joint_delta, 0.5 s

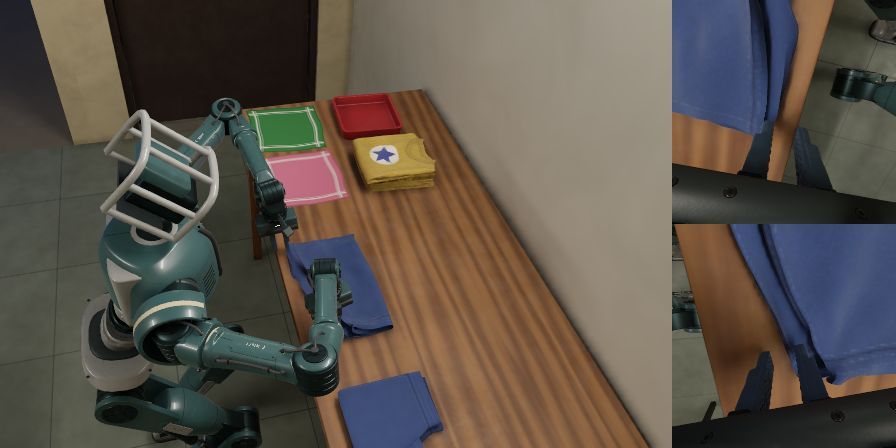R joints 102 37 -105 115 -90 77 -24, 418 -118 36, 11 1 -99, 98 18 11, 24. L joints 103 52 -105 133 -94 80 -9, 347 173 36, 12 0 -99, -99 0 -12, 23. Torso joints 253. Base. Camera 113 -1056 1384, 22 67 -71, 97 -26 5

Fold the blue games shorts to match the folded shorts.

R540501535504569548553503 L552496530476595537517505 T501 B500500500
